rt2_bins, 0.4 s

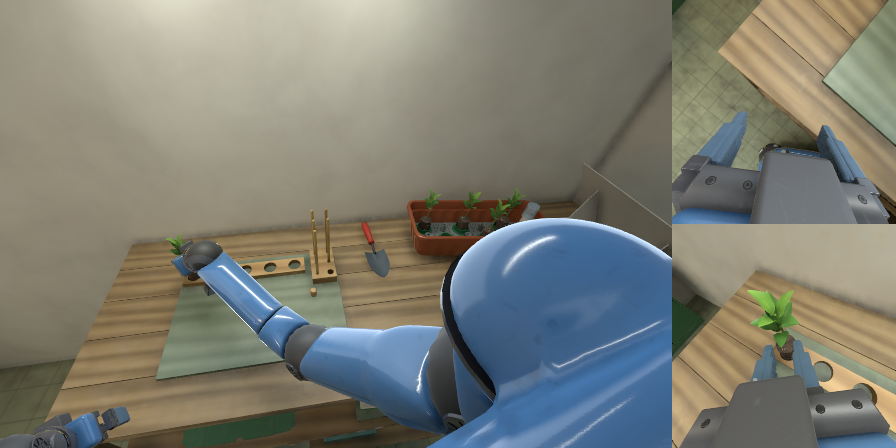R 783 -58 145, 75 13 -64, 17 -99 0, 25. L 469 221 148, 42 0 -91, 0 -100 0, 94. Base. Camera 95 -52 792, 57 -46 -68, -62 -78 0

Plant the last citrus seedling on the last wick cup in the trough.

0 137 130 118 127 127 129 188 128 128 128 128 128 128 0 128 128 128
